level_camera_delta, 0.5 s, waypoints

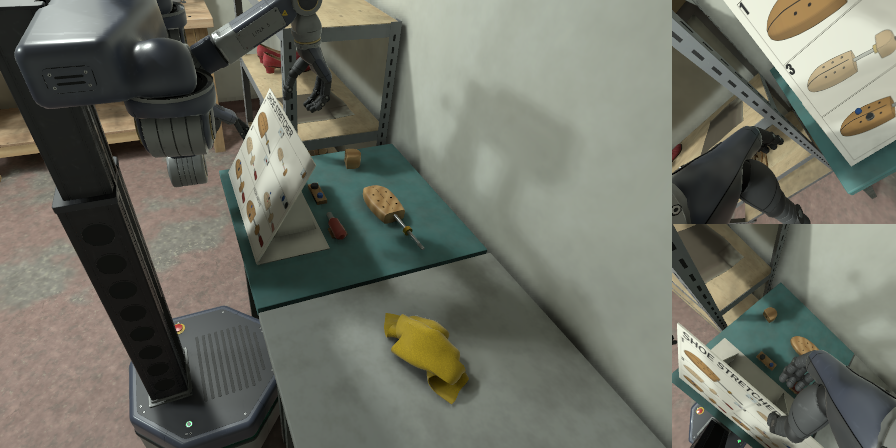R -73 435 965, -46 87 -18, 77 49 41, 45, tips 15 17 124, 21 77 125, 4 77 125, -12 78 122, -27 79 109. L -319 693 1187, 0 100 0, -93 0 -36, 96, tips 15 12 123, 21 -106 124, 4 -106 125, -13 -107 122, -28 -104 102. Base. Camera 1556, 3 65 76, 100 -4 0

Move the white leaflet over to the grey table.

R498499497500500500501t500500500i500500500m500500500r500500500l500500500 L498499498500500500500 B511507495
